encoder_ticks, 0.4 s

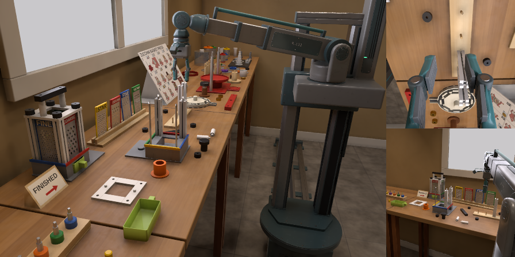R joints 70 100 102 102 2 -100 -69, 284 -610 212, 3 1 -100, 0 -100 -1, 37. Torso joints 690. Base. Camera 1564 -239 508, -90 -22 -37, -24 97 2
2840,3190,102,102,2068,908,1259,37,690,0,0,2048

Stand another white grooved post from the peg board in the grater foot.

2917,3165,101,101,2048,930,1180,37,690,0,0,2048
